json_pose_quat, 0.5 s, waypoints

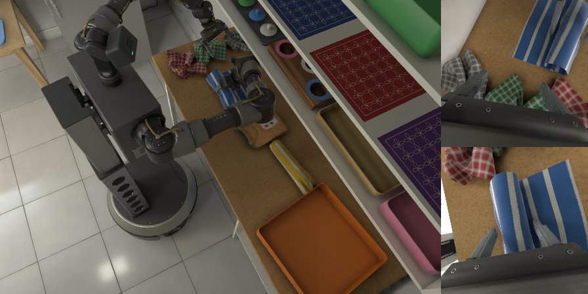R 527 -5 882, -14 41 -90, 97 -13 -21, 76. L 625 169 938, 22 -44 -87, -98 -9 -20, 110. Base. Camera -63 -752 2175, 27 35 -90, 82 -57 2
{"right": {"position": [0.527, -0.005, 0.882], "rotation": [0.209, -0.747, -0.626, -0.082], "gripper": 0.076}, "left": {"position": [0.625, 0.169, 0.938], "rotation": [0.087, 0.698, -0.669, 0.241], "gripper": 0.110}, "base": [0.000, 0.000, 0.000]}

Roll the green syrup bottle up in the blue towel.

{"right": {"position": [0.526, -0.009, 0.886], "rotation": [0.211, -0.742, -0.623, -0.133]}, "left": {"position": [0.625, 0.170, 0.938]}}
